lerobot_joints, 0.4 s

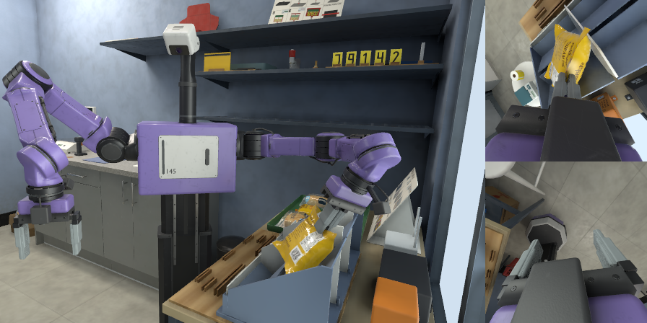R joints 160 44 6 119 -38 -65 46, 433 -328 1030, 0 0 -100, 0 -100 0, 94. L joints 97 46 88 66 -13 -131 -109, 550 281 1092, -31 -34 -89, -4 94 -35, 6. Torso joints 810. Base. Camera 1147 -70 1359, -95 24 -17, 24 97 3
{"right_j1.pos": 160.2, "right_j2.pos": 44.0, "right_j3.pos": 5.9, "right_j4.pos": 118.7, "right_j5.pos": -38.0, "right_j6.pos": -65.2, "right_j7.pos": 46.3, "right_grip.pos": 100, "left_j1.pos": 96.6, "left_j2.pos": 46.4, "left_j3.pos": 88.2, "left_j4.pos": 65.8, "left_j5.pos": -12.9, "left_j6.pos": -131.4, "left_j7.pos": -109.1, "left_grip.pos": 6, "t1.pos": 809.5, "forward.pos": 0.0, "left.pos": 0.0, "turn_left.pos": 0.0}

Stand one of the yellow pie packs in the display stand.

{"right_j1.pos": 160.2, "right_j2.pos": 44.0, "right_j3.pos": 5.9, "right_j4.pos": 118.8, "right_j5.pos": -38.1, "right_j6.pos": -65.1, "right_j7.pos": 46.3, "right_grip.pos": 100, "left_j1.pos": 102.0, "left_j2.pos": 49.0, "left_j3.pos": 90.6, "left_j4.pos": 75.2, "left_j5.pos": -20.2, "left_j6.pos": -127.7, "left_j7.pos": -102.2, "left_grip.pos": 0, "t1.pos": 810.0, "forward.pos": -0.2, "left.pos": 0.0, "turn_left.pos": 0.0}
